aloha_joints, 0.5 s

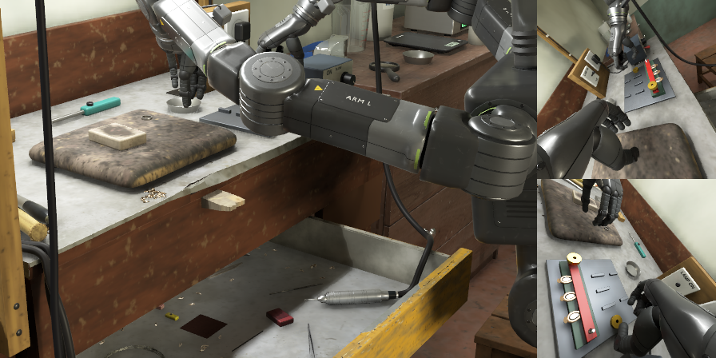R joints 128 49 -109 87 104 -57 6, 603 -240 982, -1 0 -100, 87 50 -1, 20, tips 17 22 106, 17 71 108, 7 44 74, -10 40 66, -21 39 59. L joints 108 8 -67 37 103 -86 -47, 650 28 1008, 0 0 -100, -20 98 0, 39, tips 15 -20 124, 21 -74 126, 4 -75 125, -13 -75 122, -28 -76 110. Torso joints 180. Base. Camera -160 1397 1458, 40 -84 -36, -90 -44 2
[1.877, 0.142, -1.173, 0.646, 1.801, -1.496, -0.816, 0.41, 0.015, -0.020, 0.124, 0.021, -0.074, 0.126, 0.004, -0.075, 0.125, -0.013, -0.075, 0.122, -0.028, -0.076, 0.110, 2.235, 0.864, -1.907, 1.519, 1.821, -1.000, 0.105, 0.21, 0.017, 0.022, 0.106, 0.017, 0.071, 0.108, 0.007, 0.044, 0.074, -0.010, 0.040, 0.066, -0.021, 0.039, 0.059, 0.180, 0.000, 0.000, 0.000]

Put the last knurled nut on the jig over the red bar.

[1.879, 0.142, -1.172, 0.647, 1.802, -1.497, -0.814, 0.41, 0.015, -0.020, 0.124, 0.021, -0.074, 0.126, 0.004, -0.074, 0.125, -0.013, -0.075, 0.122, -0.028, -0.076, 0.110, 2.198, 0.887, -1.946, 1.527, 1.833, -0.931, 0.039, 0.21, 0.017, 0.022, 0.106, 0.017, 0.071, 0.108, 0.007, 0.044, 0.073, -0.010, 0.041, 0.066, -0.022, 0.039, 0.059, 0.179, 0.000, 0.000, 0.000]
